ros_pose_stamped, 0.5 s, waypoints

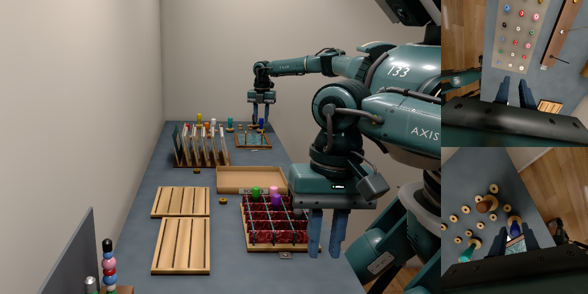R 289 -737 56, -2 0 -100, -95 32 2, 32. L 331 363 152, 1 0 -100, 100 1 1, 20. Base. Camera 495 853 466, -2 -95 -32, -100 2 2
right_pose: {position: {x: 0.2888, y: -0.7369, z: 0.0560}, orientation: {x: 0.582, y: -0.813, z: -0.006, w: 0.008}}
right_gripper: {position: 0.0316}
left_pose: {position: {x: 0.3306, y: 0.3631, z: 0.1522}, orientation: {x: 0.703, y: 0.711, z: 0.002, w: 0.004}}
left_gripper: {position: 0.0201}
base: {forward: 0.0000, left: 0.0000, turn_left: 0.000}

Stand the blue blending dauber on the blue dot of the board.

right_pose: {position: {x: 0.2888, y: -0.7369, z: 0.0520}, orientation: {x: 0.588, y: -0.809, z: -0.005, w: 0.005}}
right_gripper: {position: 0.0137}
left_pose: {position: {x: 0.3298, y: 0.3633, z: 0.1520}, orientation: {x: 0.703, y: 0.712, z: -0.003, w: 0.000}}
base: {forward: -0.0001, left: -0.0009, turn_left: 0.000}
